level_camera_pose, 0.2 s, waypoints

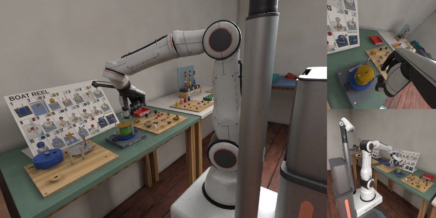R -191 303 868, -1 100 8, 23 -7 97, 9, tips 24 45 155, 25 89 156, 9 62 105, -14 57 94, -30 56 84. Base. Camera 426, -2 30 95, 100 8 0
R452576467499600508523493597009t500500500i500500500m500500500r500500500l500500500 B500500500

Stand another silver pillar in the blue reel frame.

R449571464498600507516493599009m500501500
